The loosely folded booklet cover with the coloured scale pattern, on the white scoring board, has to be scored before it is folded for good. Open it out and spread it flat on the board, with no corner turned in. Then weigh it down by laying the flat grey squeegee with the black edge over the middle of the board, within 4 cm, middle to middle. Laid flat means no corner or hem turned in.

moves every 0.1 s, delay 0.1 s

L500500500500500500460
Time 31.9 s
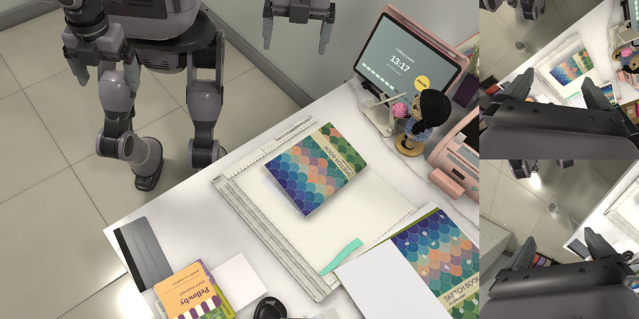C556 R436650399500600500599500486094e370607426 L526635408500600499599500485094e560595470

L501514501499504498460
L503536501497510495460
L505550501496513492500
L505552502495514492460
L504551502495515492460
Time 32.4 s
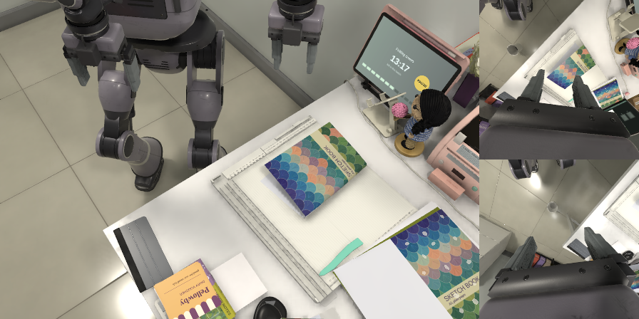C556 R436650399500600500599500486094e370607426 L528651408508599494595490472046e564602470

L504551502495515492460
L504552502496514492483
L504551501496514492500
L502545499495515492500
L500535496495515491500
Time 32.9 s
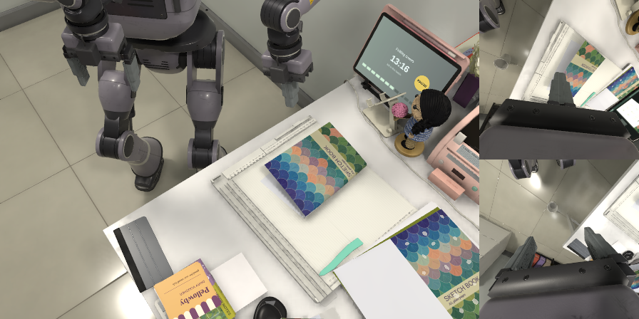C556 R436650399500600500599500486094e370607426 L530680409520596482582474449000e567611471

L499527493495515491500
L498524491495515491500
L498522491494515491500
L499521491493513491500
L500520491491508490500
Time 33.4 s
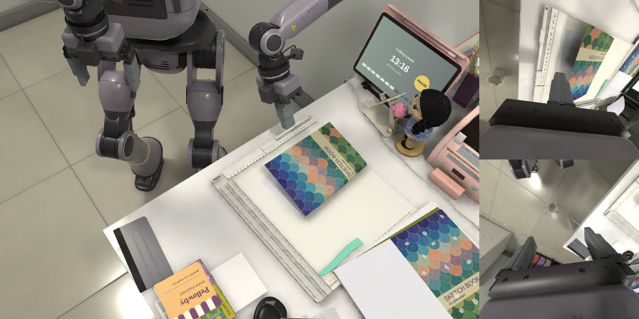C556 R436650399500600500599500486094e370607426 L530694404528589465559455433000e568620465

L502520492488504489500
L504518493485501489500
L504517494484500489500
L503512495488500491500
hold
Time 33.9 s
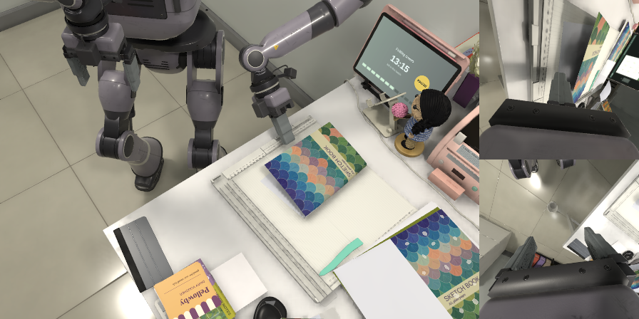C556 R436650399500600500599500486094e370607426 L531705401542572445544430443000e568639462

hold
L500500500
hold
L506502493498500498500
L514504483495500496500
